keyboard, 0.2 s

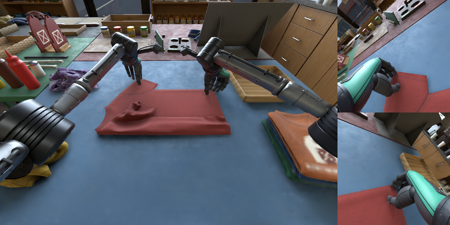R 175 363 496, 0 100 1, 66 0 75, 26, tips 15 27 124, 21 67 126, 4 68 125, -13 68 122, -27 70 110. L -137 363 575, 1 100 0, 15 0 -99, 28, tips 15 -26 124, 21 -68 125, 4 -68 125, -13 -69 122, -27 -71 110. Base. Head 0 30. Camera 379, 0 71 70, 100 0 0

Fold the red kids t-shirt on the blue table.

R> a1 x1 thumb 0 1 0 index 0 -1 0 middle 0 -1 0 ring 0 -1 0 little 0 -1 0 L> s1 thumb 1 -1 0 index 0 2 0 middle 0 1 0 ring 0 2 0 little 0 1 0
